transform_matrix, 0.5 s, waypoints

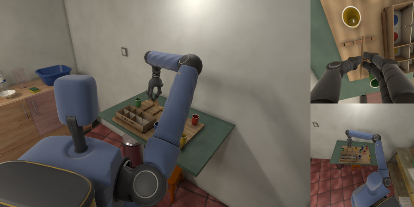R 893 -59 136, -6 5 -100, -74 67 7, 0, tips 0 -11 176, 15 9 178, -15 9 178. Camera -330 -344 803, 85 19 -49, 23 -97 2
matrix: -0.669 -0.741 -0.056 0.893 -0.743 0.667 0.050 -0.059 0.000 0.075 -0.997 0.136; gripper: 0.000; thumb: 0.000 -0.011 0.176; index: 0.015 0.009 0.178; middle: -0.015 0.009 0.178

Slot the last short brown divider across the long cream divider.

matrix: -0.970 -0.243 -0.018 0.808 -0.244 0.967 0.076 -0.045 -0.001 0.078 -0.997 0.151; thumb: 0.000 0.008 0.167; index: 0.015 -0.005 0.172; middle: -0.015 -0.007 0.171
